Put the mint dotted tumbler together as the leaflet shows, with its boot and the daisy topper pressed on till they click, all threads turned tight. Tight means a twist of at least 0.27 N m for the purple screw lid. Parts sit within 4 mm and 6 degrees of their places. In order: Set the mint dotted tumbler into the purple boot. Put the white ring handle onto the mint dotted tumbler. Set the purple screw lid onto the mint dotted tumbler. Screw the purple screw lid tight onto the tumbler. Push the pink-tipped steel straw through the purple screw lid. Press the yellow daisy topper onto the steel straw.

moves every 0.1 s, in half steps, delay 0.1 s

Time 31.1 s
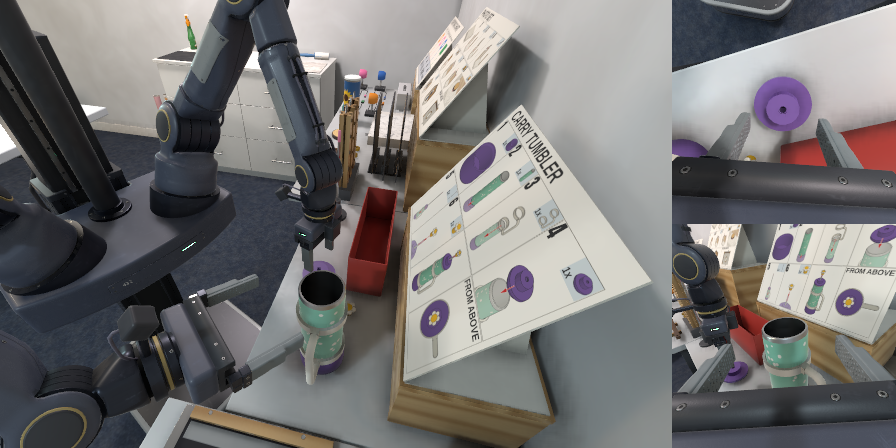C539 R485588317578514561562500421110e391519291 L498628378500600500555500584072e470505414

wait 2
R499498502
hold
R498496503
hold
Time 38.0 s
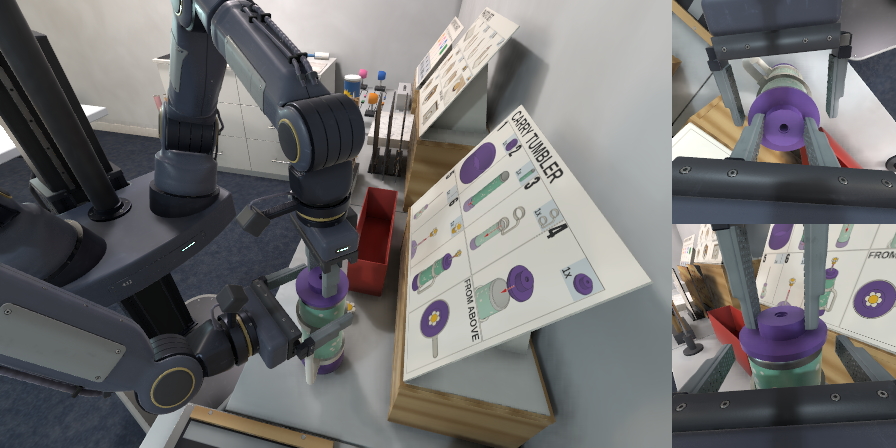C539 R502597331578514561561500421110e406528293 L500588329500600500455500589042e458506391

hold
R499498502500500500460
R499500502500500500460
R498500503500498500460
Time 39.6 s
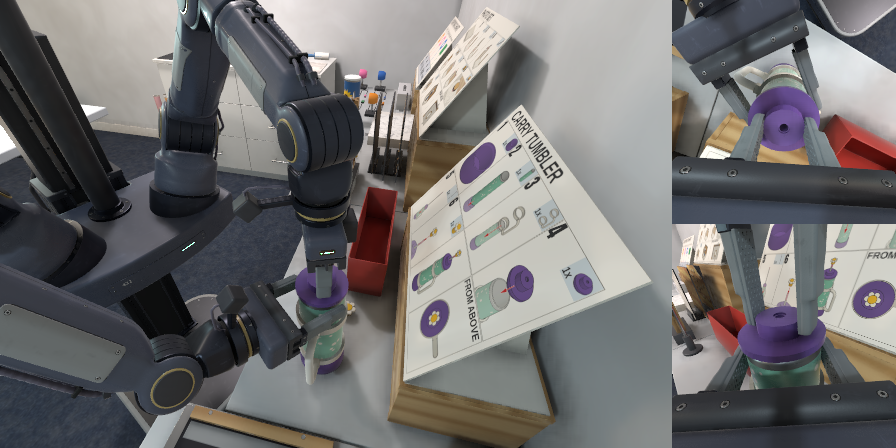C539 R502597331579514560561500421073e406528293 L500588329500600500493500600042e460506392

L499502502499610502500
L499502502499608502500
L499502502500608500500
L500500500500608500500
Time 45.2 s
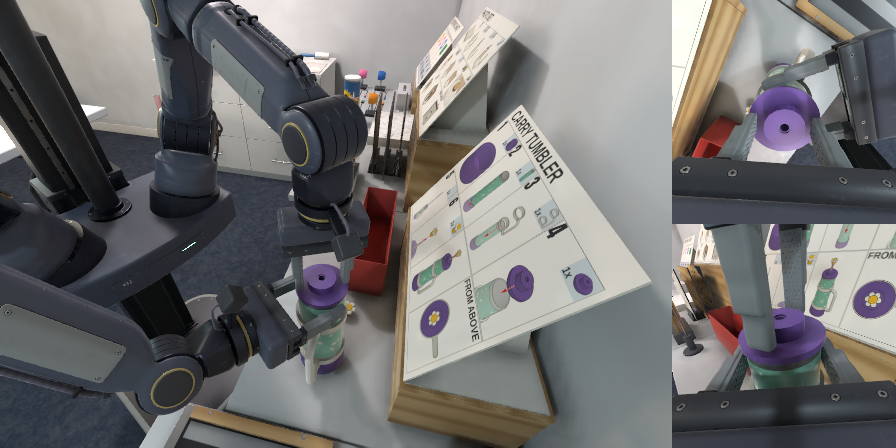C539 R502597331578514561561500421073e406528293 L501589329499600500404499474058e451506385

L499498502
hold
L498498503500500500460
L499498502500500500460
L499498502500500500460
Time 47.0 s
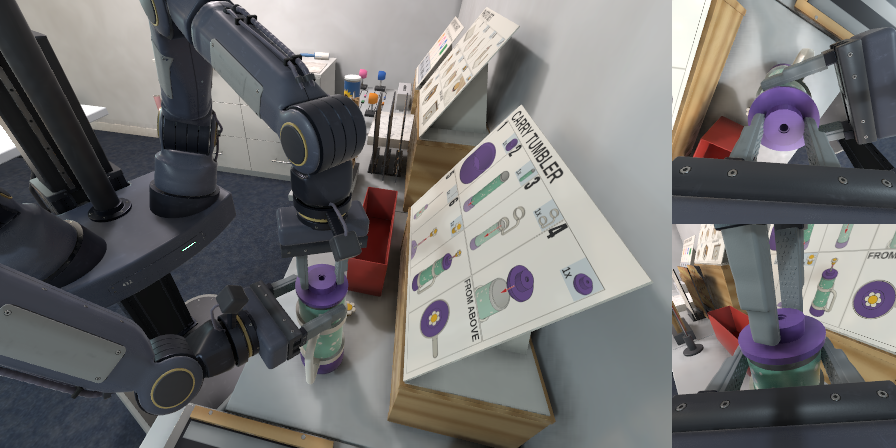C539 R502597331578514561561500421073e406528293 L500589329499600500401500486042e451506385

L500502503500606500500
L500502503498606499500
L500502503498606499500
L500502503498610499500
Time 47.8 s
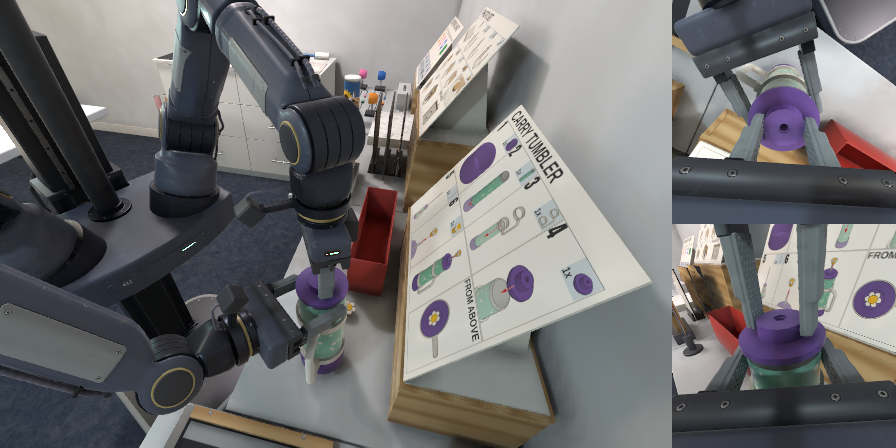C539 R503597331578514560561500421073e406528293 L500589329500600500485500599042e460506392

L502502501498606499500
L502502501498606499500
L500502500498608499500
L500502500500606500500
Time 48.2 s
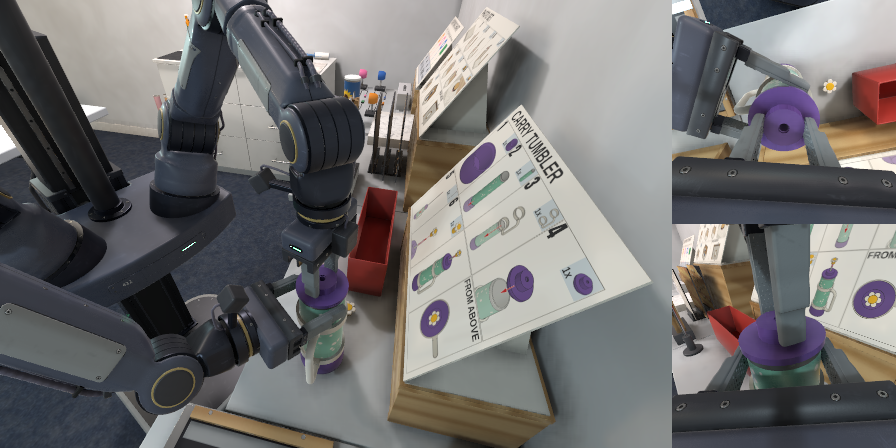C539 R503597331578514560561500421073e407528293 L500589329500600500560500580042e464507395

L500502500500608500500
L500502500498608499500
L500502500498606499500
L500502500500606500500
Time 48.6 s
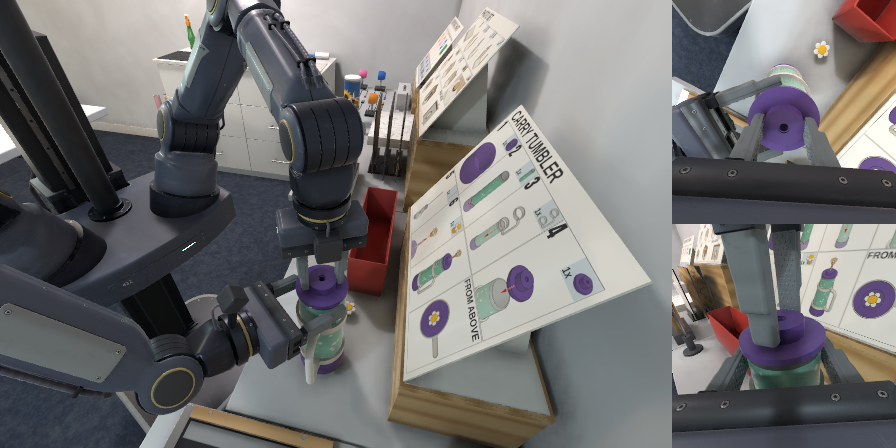C539 R502597331579514560561500421073e406528293 L501589329500600500599500514042e469509398

L500502500500608500500
L499502502500608500500
L499502502500608500500
L497502500500608500500
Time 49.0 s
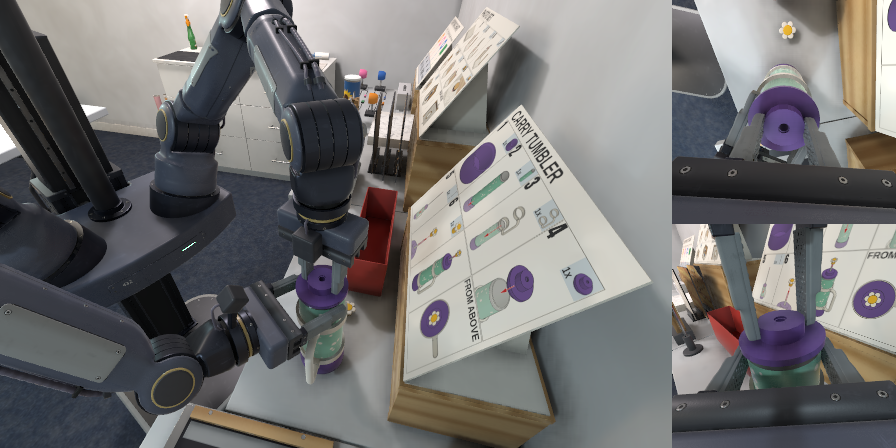C539 R502597331579514560561500421073e406528293 L501589329500600500580500441042e473511400

L497502500499608502500
L499502502499604502500
L499502502500590500500
L497502500500572500500
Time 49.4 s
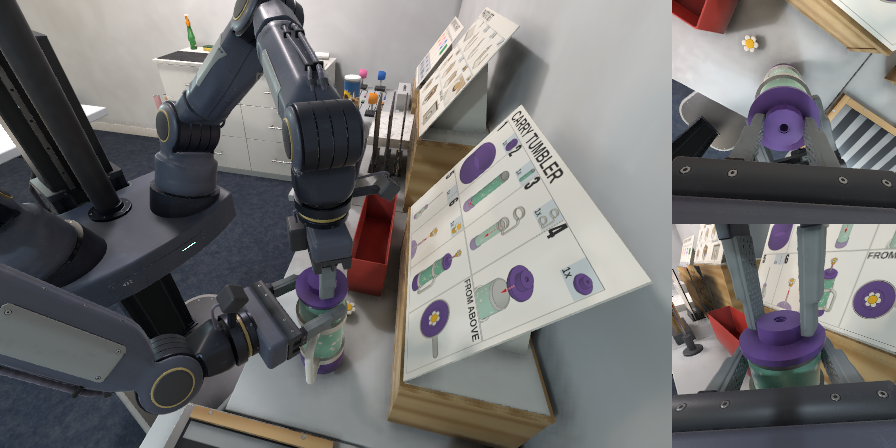C539 R502597331579514560561500421073e406528293 L501589329500600500517500401042e477514402

L497502500500554500500
L497502500500540500500
L497502500500524500500
L496502502500514500500
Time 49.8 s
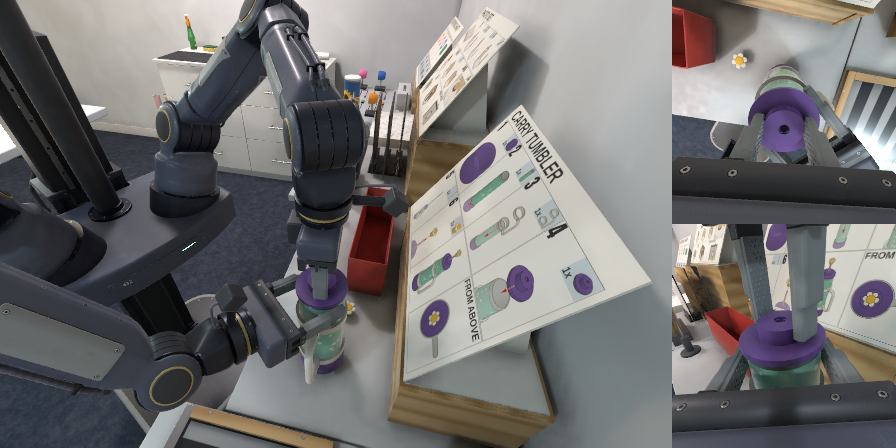C539 R502597331580514559559500420073e406528293 L501589329500600500485500401043e478516403

hold
hold
R498500503500494500537 L496502502500506500522
hold
hold
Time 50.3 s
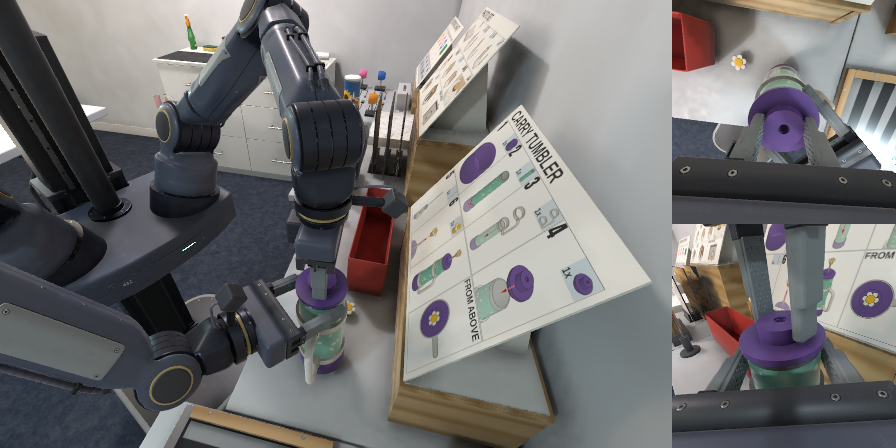C539 R502597331580514559559500420073e406528293 L501589329500600499484500401042e479516403

hold
L497498500500504500500
hold
hold
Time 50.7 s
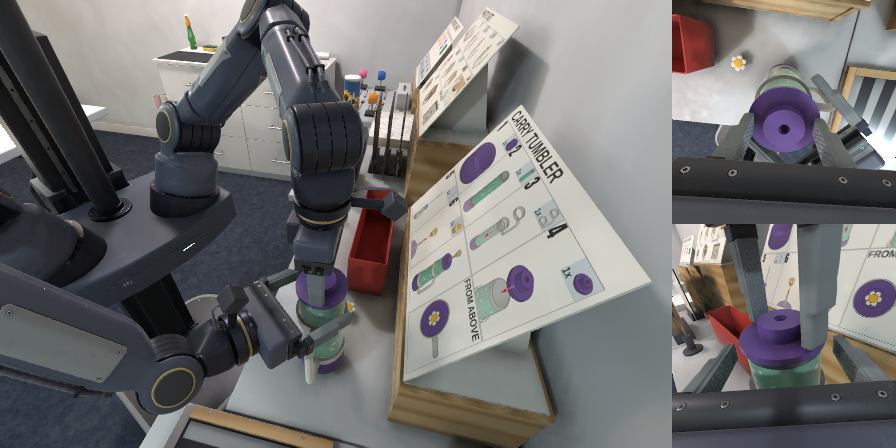C539 R502597331578514560561500421110e406528293 L501590329500600500481500402064e479516403

hold
hold
hold
R484494488 L499474504
R468492476 L500450510500496500476
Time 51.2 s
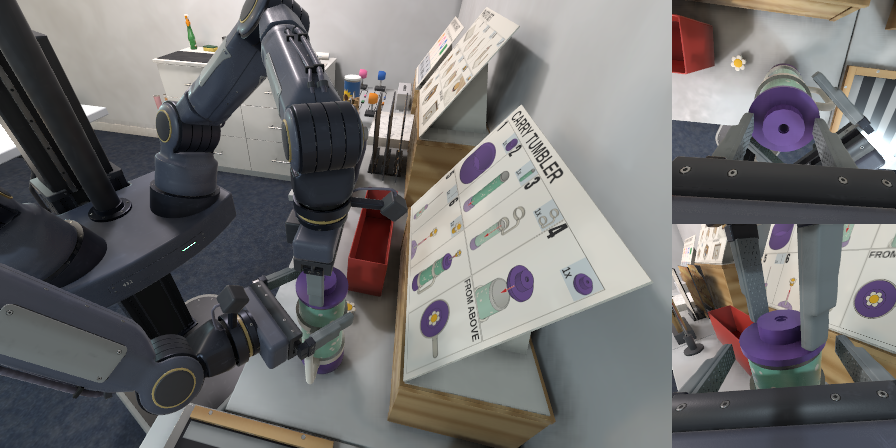C539 R502597331578514561561500421110e407528293 L501589329500600500481500402064e479516403

R455490470 L500444534499488502500
R454488469 L501458563499478504500
R450488466 L507472592499470504500e491468580
R453488466 L508482605499466504500
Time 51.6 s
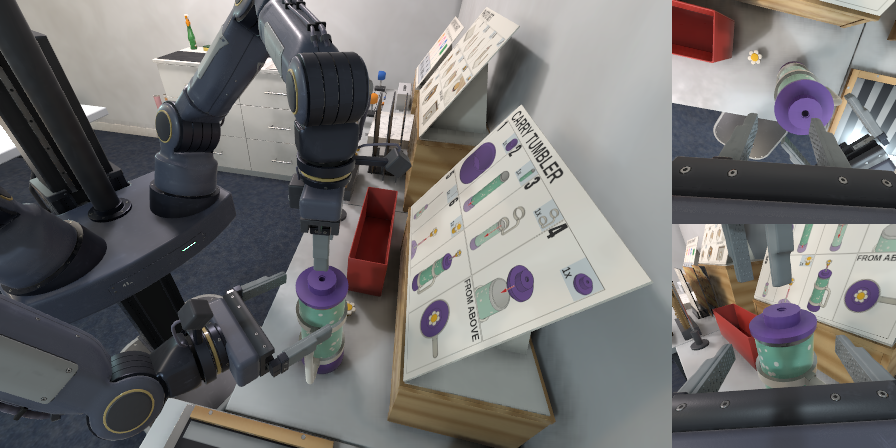C539 R493595324578514561561500421110e400525291 L501579338498600499492499400049e476511410

R455490470 L507486612498462506500
R462492474 L506488614498462506500
R478494486 L509488610498462506500
L509488613498462506500
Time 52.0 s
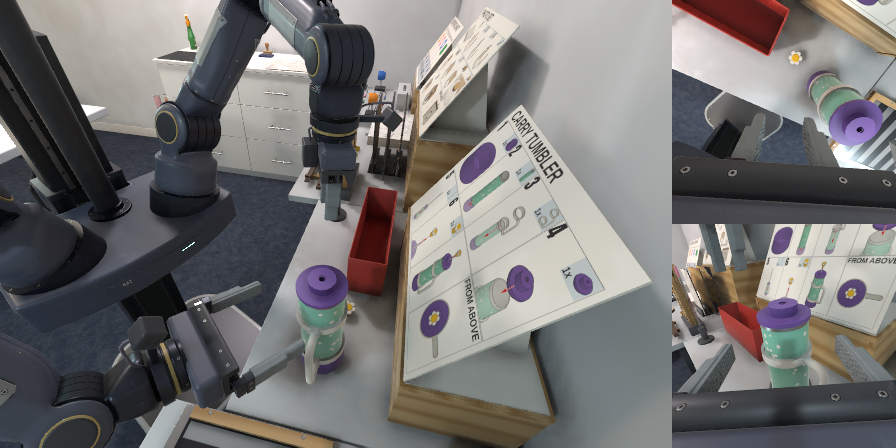C539 R485593317578514561561500421110e394522289 L503577362495600496519497402040e470503429

R499498502 L507488612499462504500
L507488612499462504500
L507488609498462506500
L509488613498462506500
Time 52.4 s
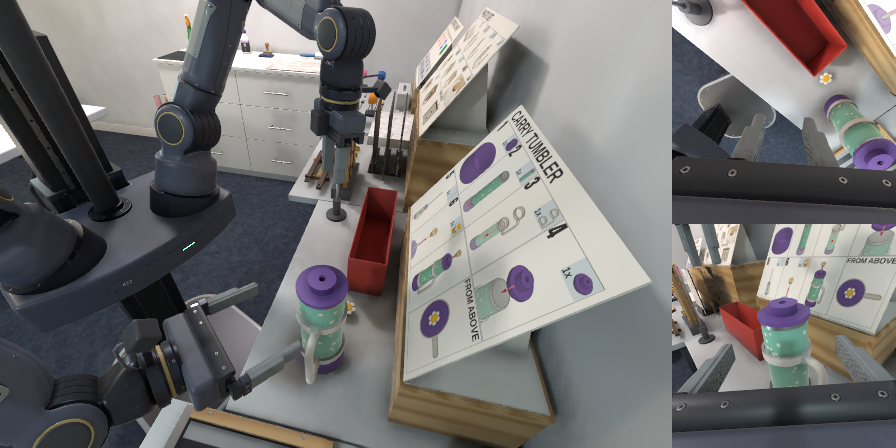C539 R485593317578514561561500421110e393522289 L505574385493600493546497411040e458497443

L509488610499464504500
L509486610499462504500
L507486609498462506500
L508488608498464506500
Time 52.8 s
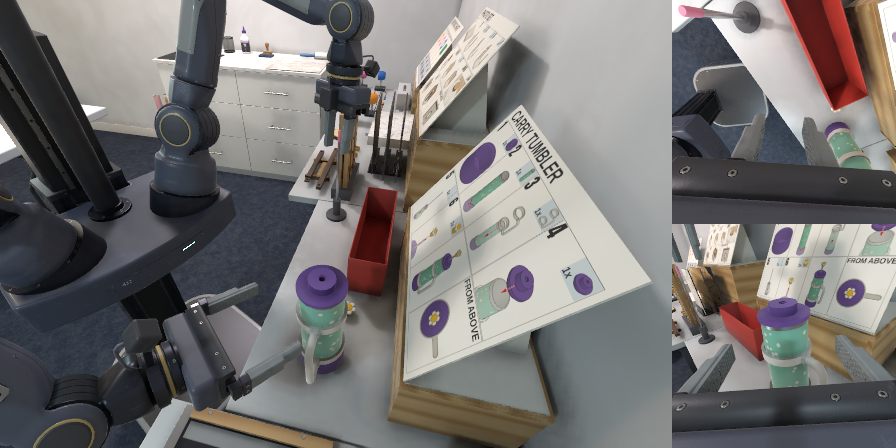C539 R485593317578514561561500421110e393522289 L506572409492599489569497428040e445493450

L510488609499464504500
L508488608499464504500
L505490588499470504500
L505492568499476502500
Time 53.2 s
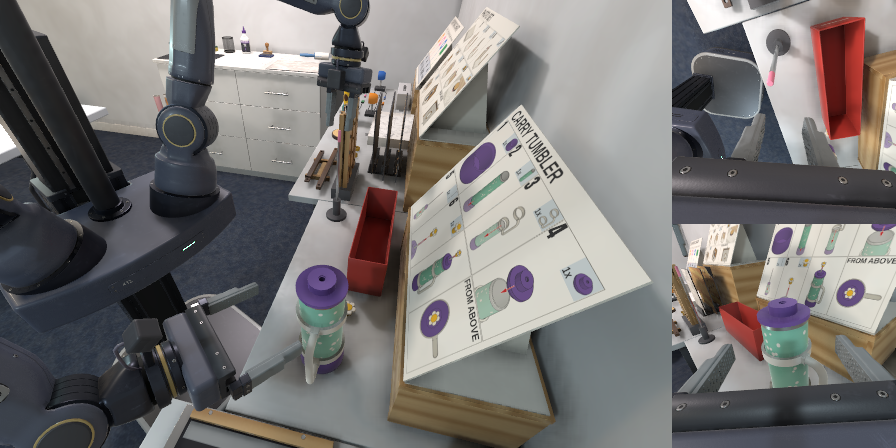C539 R485593317578514561561500421110e393522289 L508570431492599485586499449040e438492451

L502496538500486500500
hold
hold
hold
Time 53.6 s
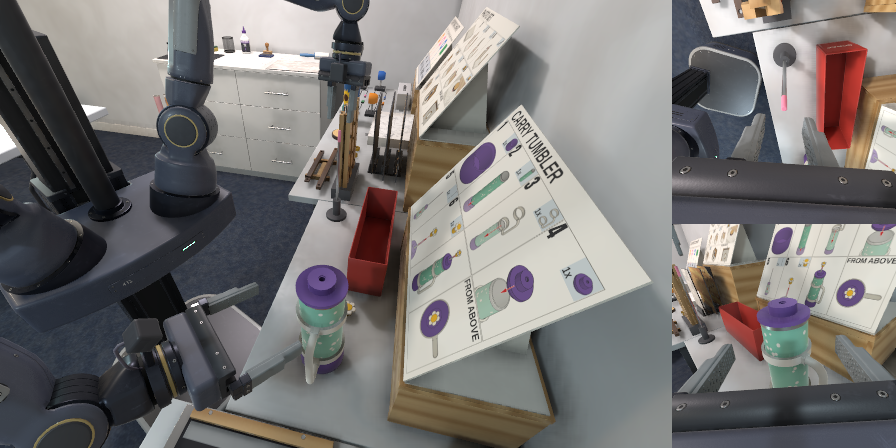C539 R485593317578514561561500421110e393522289 L509569438493598484590499456040e437492451

hold
hold
R496498499
L497498498
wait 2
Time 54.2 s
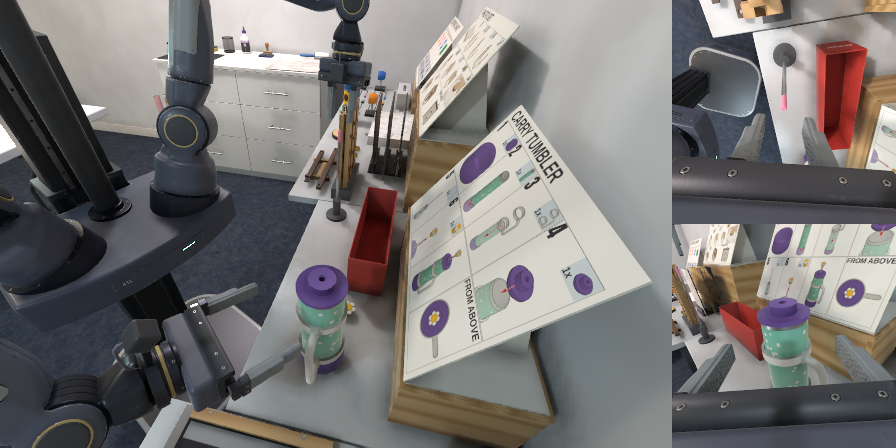C539 R485593317578514561561500421110e393522289 L509569438493598484590500456040e437492451

hold
L496524499
L494550498502500501500
L494566498
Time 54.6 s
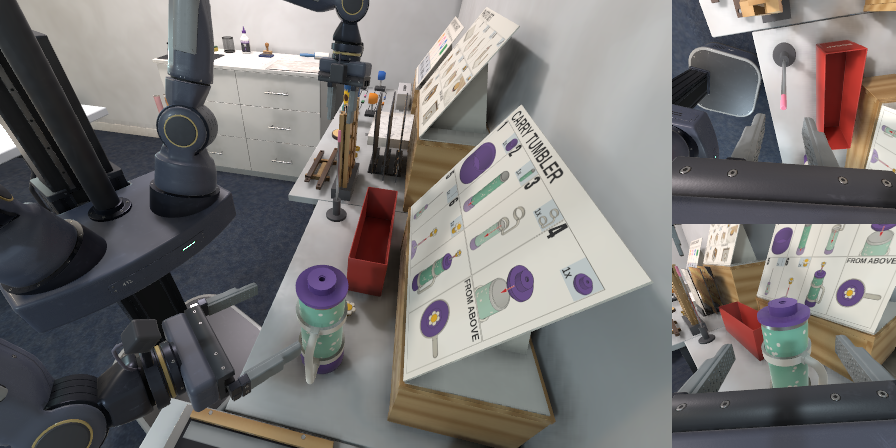C539 R484593317578514561561500421110e393522289 L509571438493598484590499456040e437492451

L498564499
L497554500
L497536500
L497518500
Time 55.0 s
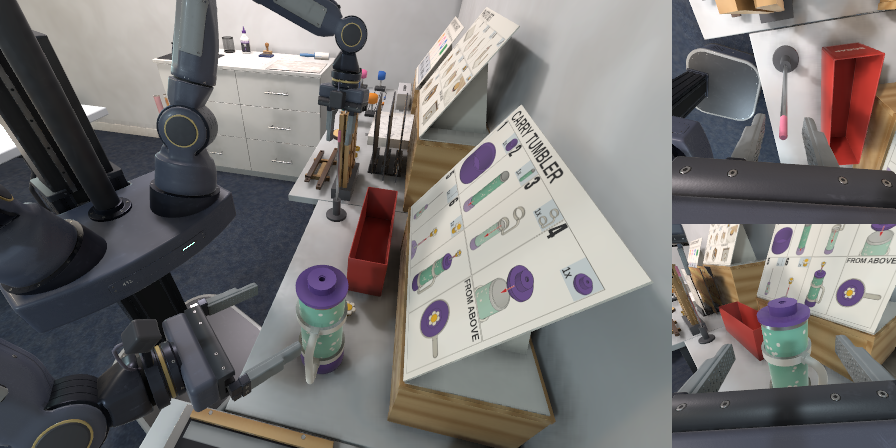C539 R485593317578514561561500421110e393522289 L508584437492599485590501456040e442493452

hold
hold
L497498500500500500460
hold
hold
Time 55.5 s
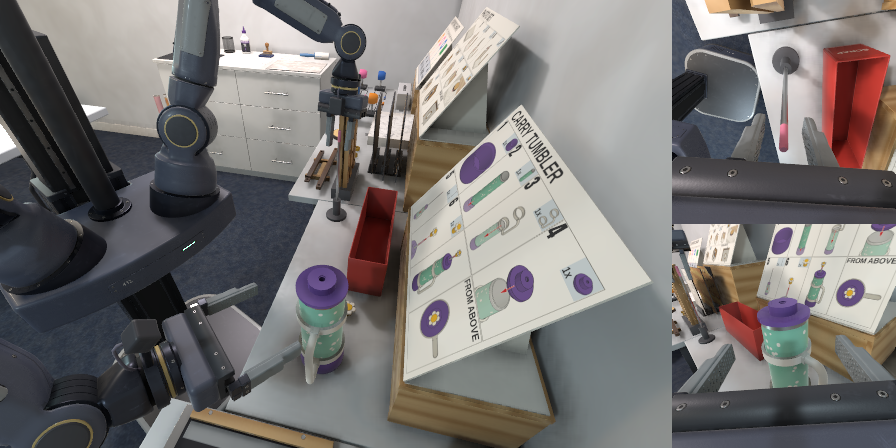C539 R484593317578514561561500421110e393522289 L508587437492599485590501456040e443493452

hold
hold
hold
hold
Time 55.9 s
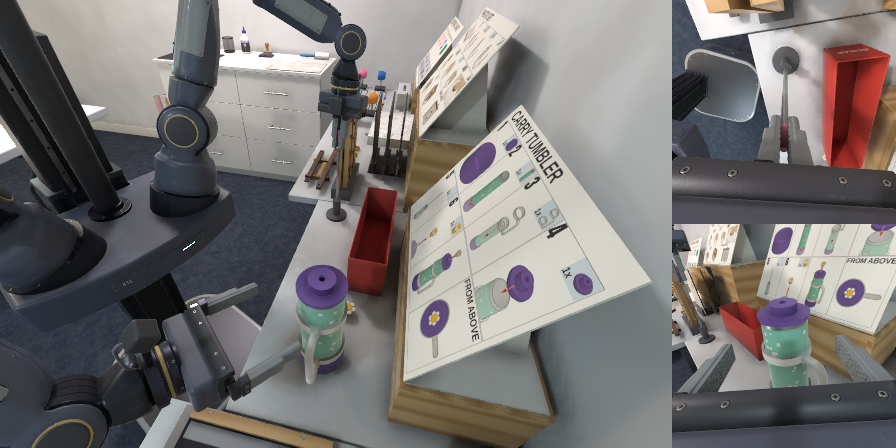C539 R485593317578514561561500421110e393522289 L508587437492599485590501456007e443493452

hold
L497478500
L497454500
L497440500
L497438500
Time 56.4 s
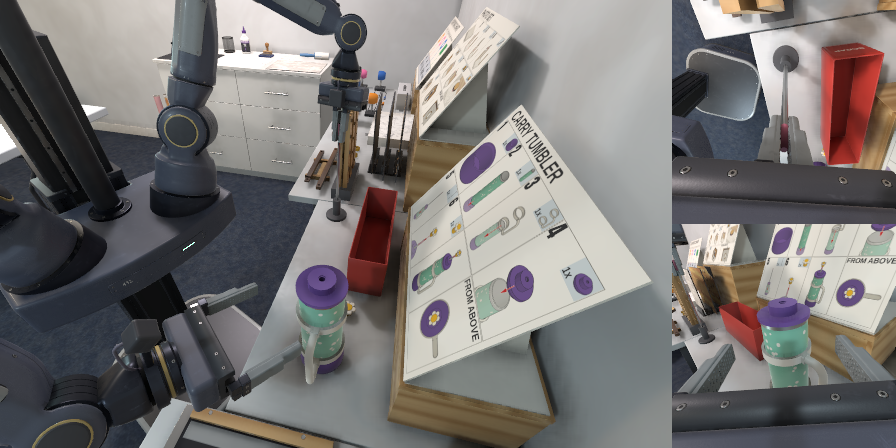C539 R485593317578514561561500421110e393522289 L508581437492599485590501456007e441493452

L498438496
L497438490500498500500
L495444466500492500500
L493452442500486500500
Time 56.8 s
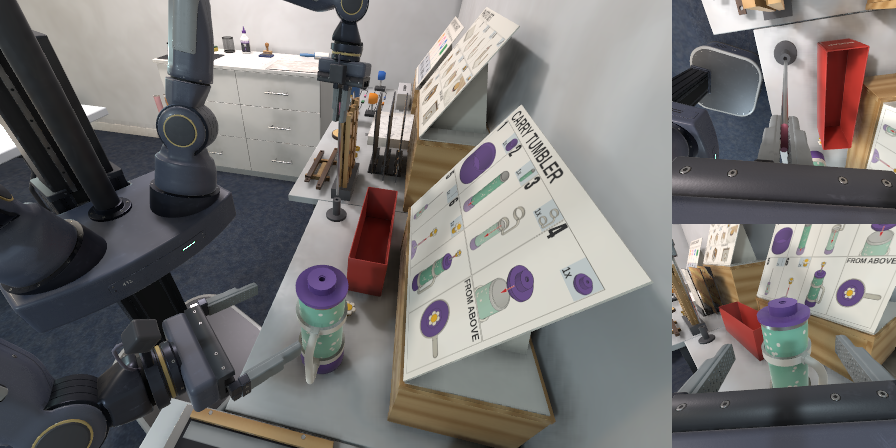C539 R485593317578514561561500421110e393522289 L508568436492599485591500458007e437492451

L492456420500480500500
L491460407498476499500
L489462400497476500500
L489464400499476502500
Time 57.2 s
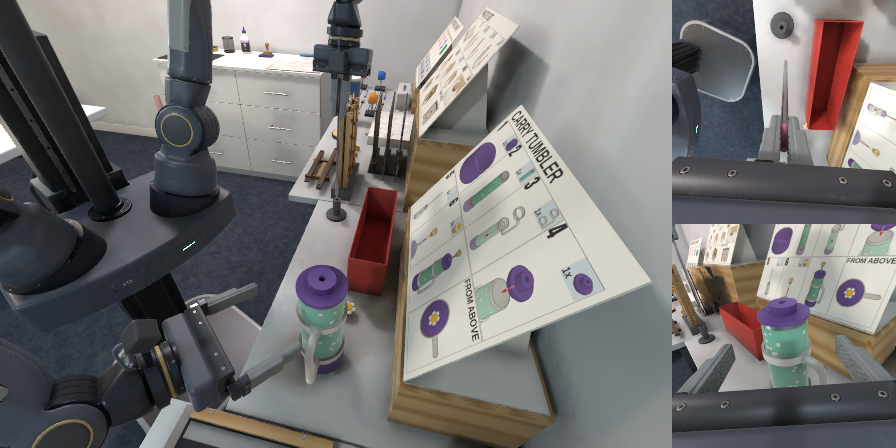C539 R485593317578514561561500421110e393522289 L507559418495599484596500472007e435491452

L490464399500474500500
L492464400500474500500
L490462401497474500500
L490462399498474499500
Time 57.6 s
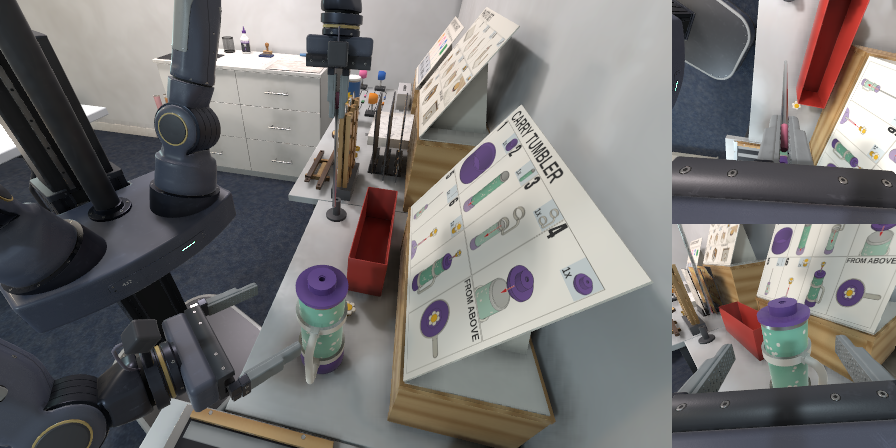C539 R484593317578514561561500421110e393522289 L506551396498599484599501490007e441492451

L490462399498474499500
L490462399500474500500
L490464401499474502500e560516455
L489464400497474500500
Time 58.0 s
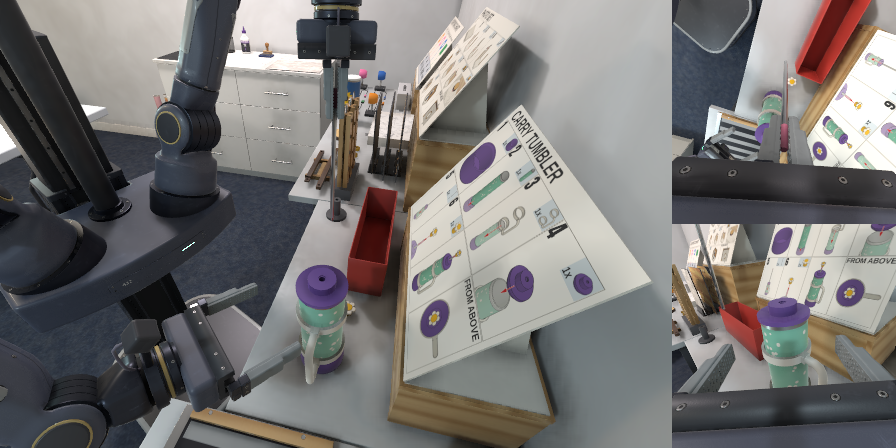C539 R484593317578514561561500421110e393521289 L504543375501599483600500509007e451494445

L490464401498474499500
L489462400500476500500
L490462401500476500500
L492464402498474499500
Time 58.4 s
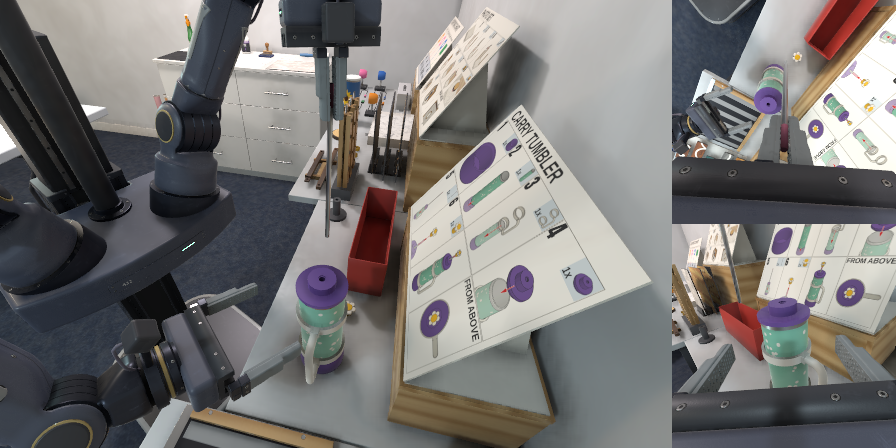C539 R484593317578514561561500421110e393521289 L503535353504599484596501527007e462498431

L490464401498474499500
L491468407500476500500
L492484427500482500500
L494502451498486499500
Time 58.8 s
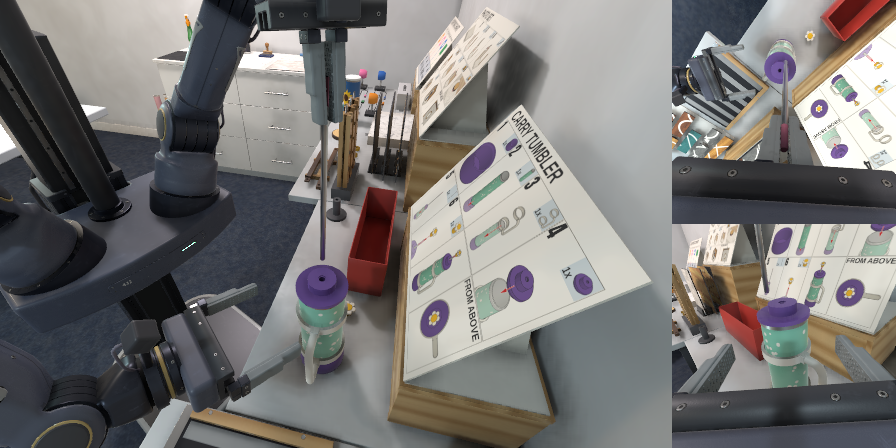C539 R484593317578514561561500421110e393521289 L502529332507599485590501544007e466503408

L498506479
hold
L499498502
hold
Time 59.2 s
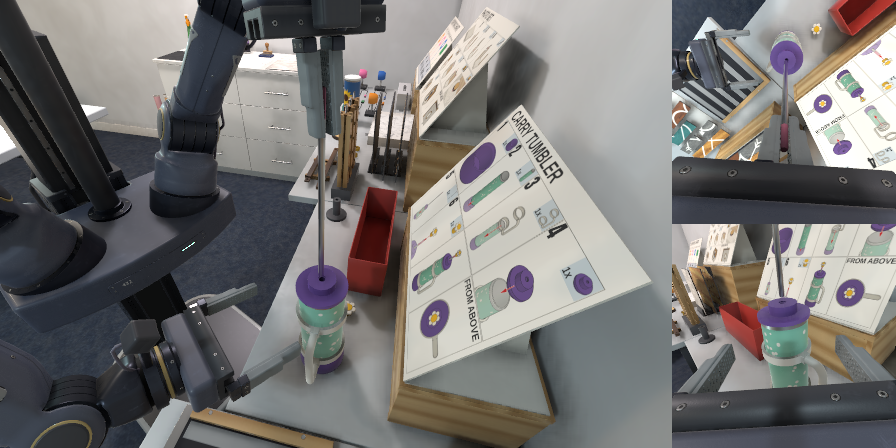C539 R484593317578514561561500421110e393521289 L501529328508598484588501548007e465505400

L499500502
L499504504
L501508506
L501508506
L499512504
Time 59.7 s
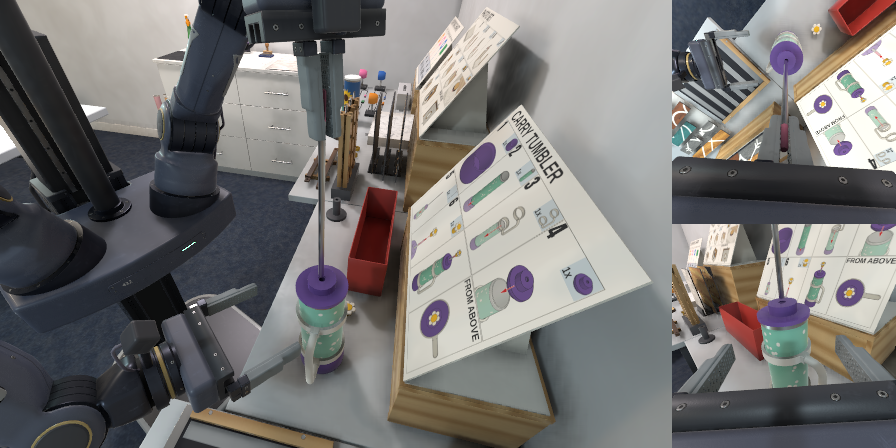C539 R484593317578514561561500421110e393521289 L501530328508598484588501548007e465505401

L498514503
L499516502
L499510502
hold
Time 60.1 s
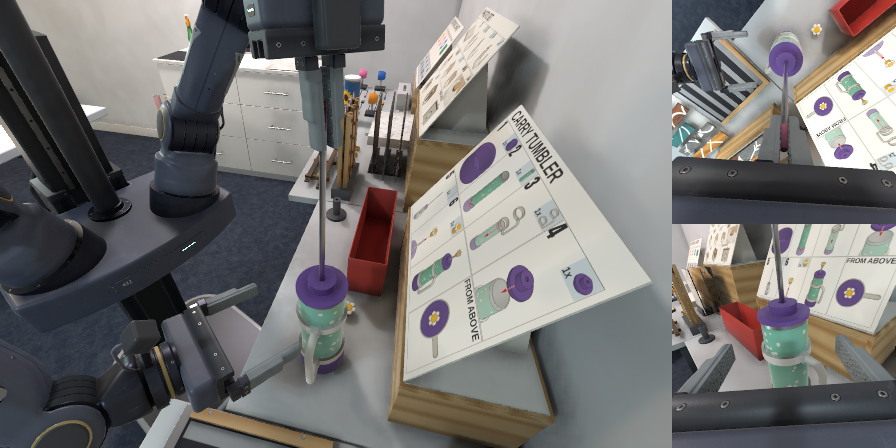C539 R484593317578514561561500421110e393521289 L502533328508598484588501548007e466505403

L498498503
hold
L499502502
L498522499
L498548496503500500500
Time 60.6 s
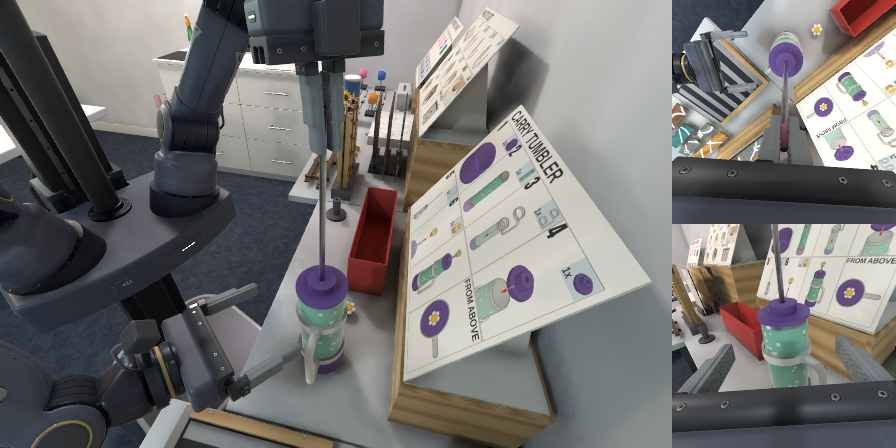C539 R484593317578514561561500421110e393521289 L502534328508598484588501548007e466505404

L498576499
L499596502
L499604504e521508525
L498602503
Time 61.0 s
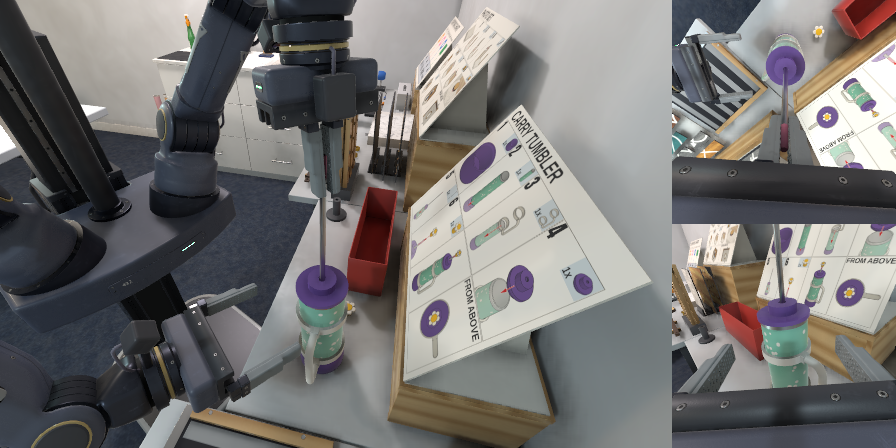C539 R484593317578514561561500421110e393521289 L502549327508599486588500548007e468505408

L499602502
L499600502
L499590502
L499576502
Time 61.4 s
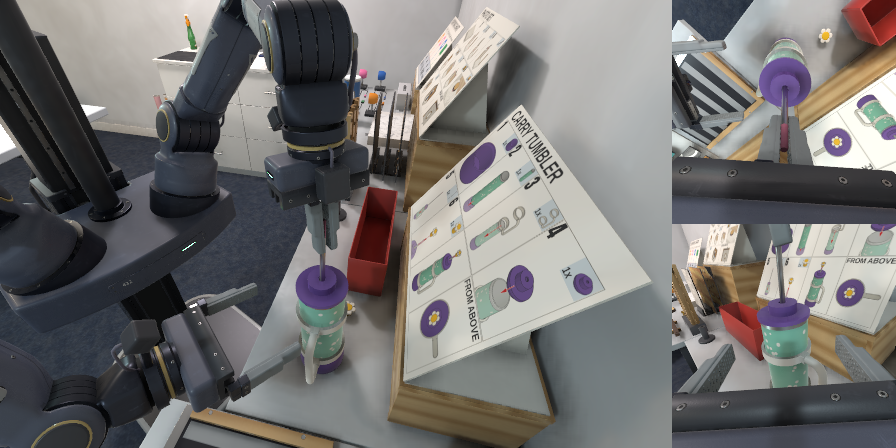C539 R484593317578514561561500421110e393521289 L502572327508599486588500548007e472507410

L498552503
L498534503
L499514502
L499508502500500500533
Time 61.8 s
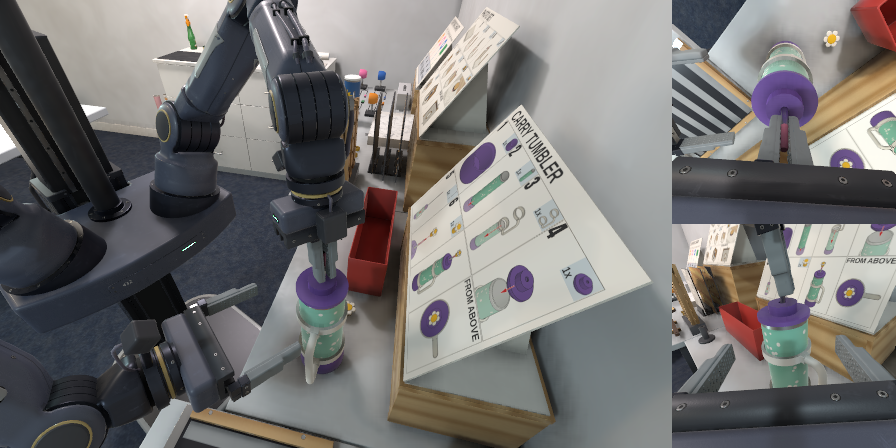C539 R484593317578514561561500421110e393521289 L502584327508599485588500548007e474509409

hold
hold
hold
hold
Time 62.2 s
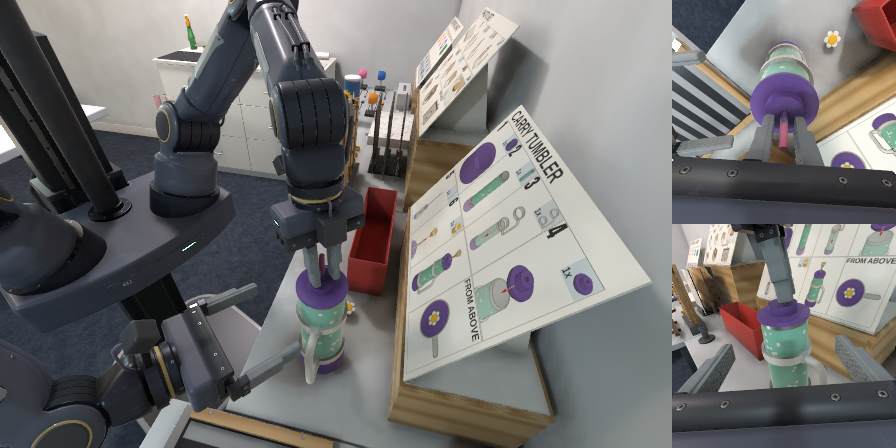C539 R484593317578514561561500421110e393521289 L502586327508599485588500548028e474509409

hold
hold
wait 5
L499472502
L499446502
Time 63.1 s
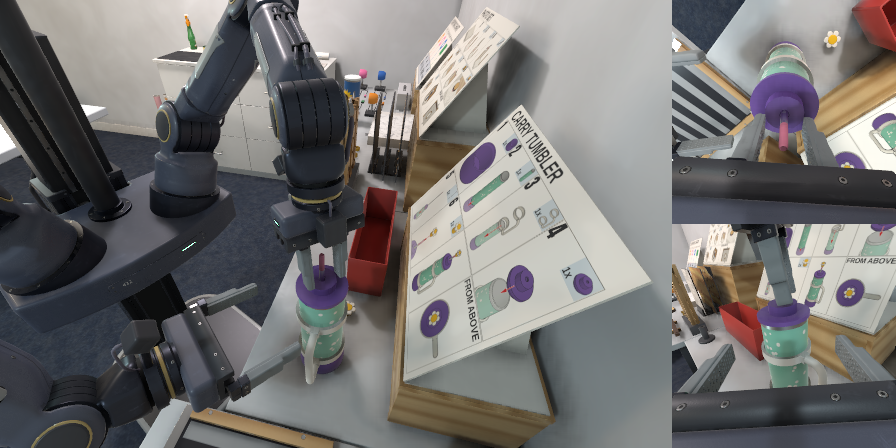C539 R484593317578514561561500421110e393521289 L502585327508599485588500548040e474509409

L498428503
L501430508500500500516
L514448528502504501500
L527478552504508501500
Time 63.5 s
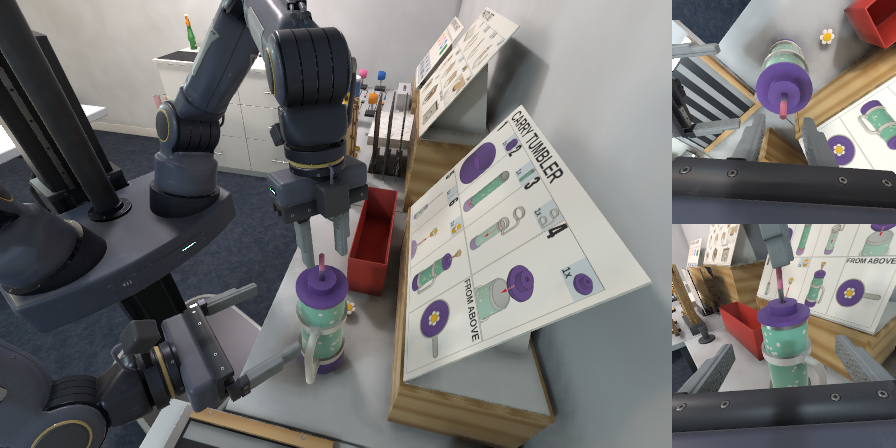C539 R484593317578514561561500421110e393521289 L502573328508599485588500548040e472507411

L537518572506514502500e516504542
L539552578506516502500
L536578569508516503500
L529590556508516503500
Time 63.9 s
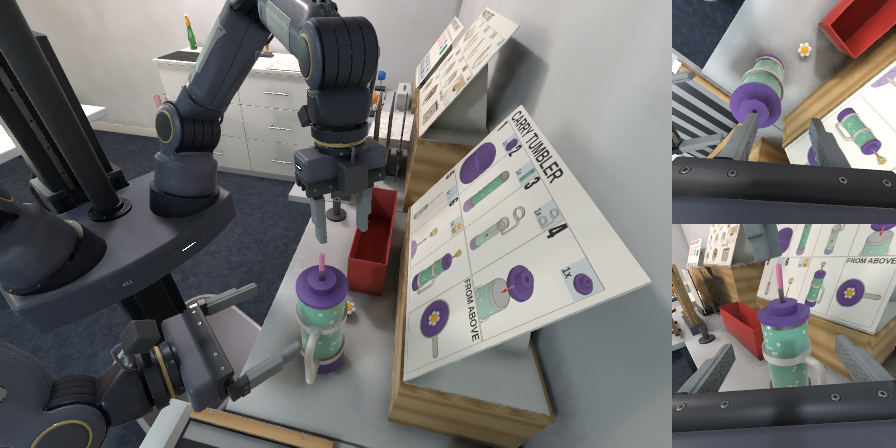C539 R484593317578514561561500421110e393522289 L509575341506599488592499540056e474507419

L519602541506516502500
L513608529507516500500
L507612520507516500500
L502612514506516502500
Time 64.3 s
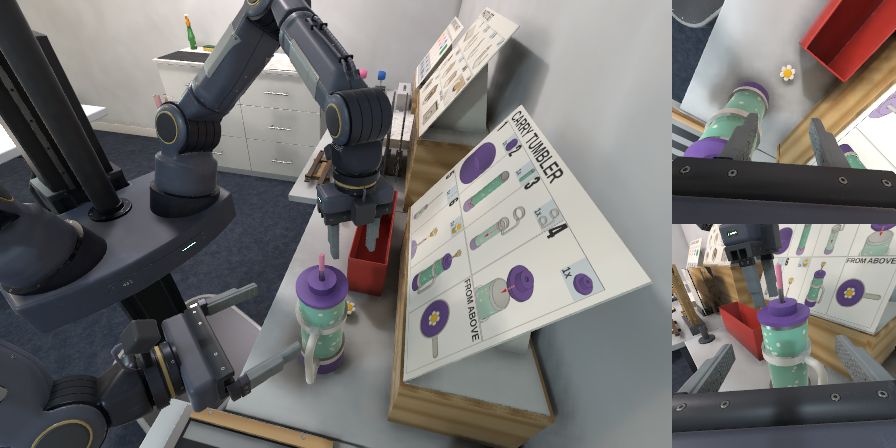C539 R484593317578514561561500421110e393521289 L514596350503600493596499529056e479512421

L502612511506516502500e542554476
L501606506506514502500
L499590504506512502500
L498570503504510501500
